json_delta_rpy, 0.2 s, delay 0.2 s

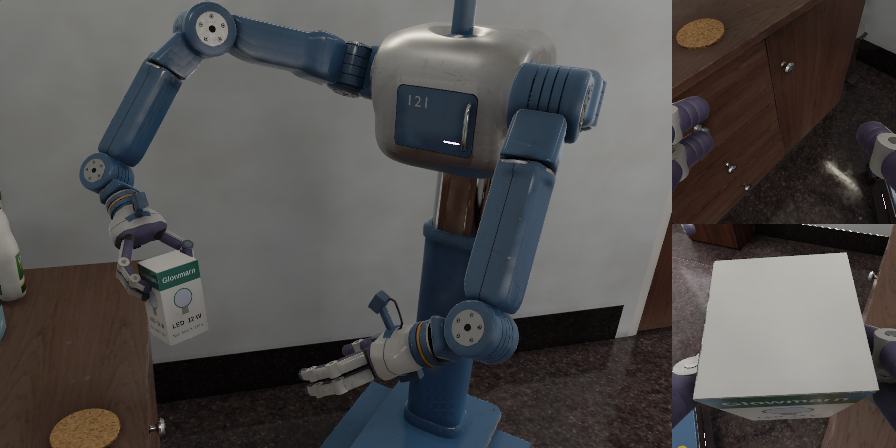R 621 -268 184, 26 82 -51, 95 -32 -3, 66, tips 0 -41 145, 12 42 146, -12 42 147. L 624 46 144, 3 -85 -53, -99 3 -11, 90, tips 0 54 146, 12 -53 147, -12 -53 147. Camera 1254 378 677, -81 -43 -40, -49 87 4

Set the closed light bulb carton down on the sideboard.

{"right": {"position": {"x": -3.4, "y": -50.2, "z": -21.1}, "rotation": {"roll": -2.9, "pitch": 0.6, "yaw": -6.6}, "grip": 0.41}, "left": {"grip": 0.72}}
